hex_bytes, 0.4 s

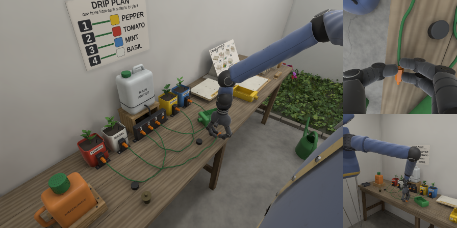R 259 780 786, 0 100 0, -80 0 60, 3, tips 0 -15 158, 15 8 161, -15 14 159. Base. Camera 1566, -1 61 79, 100 2 0

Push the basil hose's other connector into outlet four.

8498F36397F081E686FFF80081C7F28007E87F38007F27F2800800800
